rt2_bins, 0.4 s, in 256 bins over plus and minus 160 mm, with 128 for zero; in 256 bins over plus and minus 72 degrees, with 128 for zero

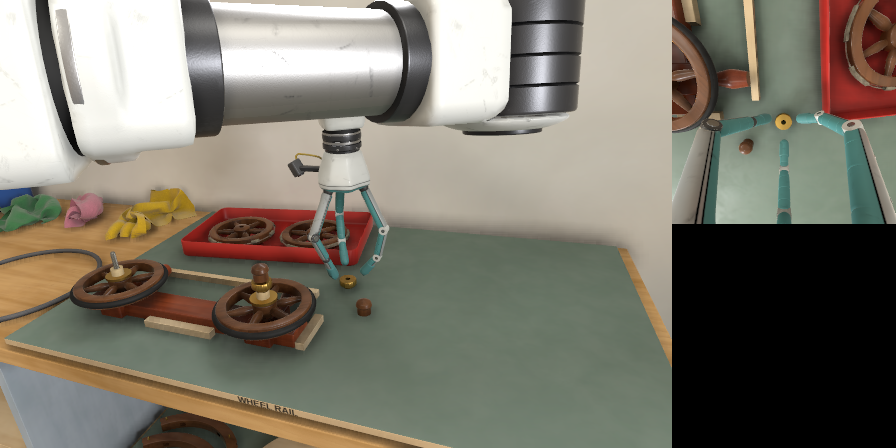R 570 -252 54, 0 0 -100, 87 -50 0, 44, tips 0 -28 200, 24 14 199, -24 14 199. Base. Camera -73 -492 415, 86 34 -38, 35 -94 -6

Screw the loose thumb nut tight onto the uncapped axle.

0 128 128 122 128 128 128 191 128 128 128 128 128 128 128 128 128 128 128 128
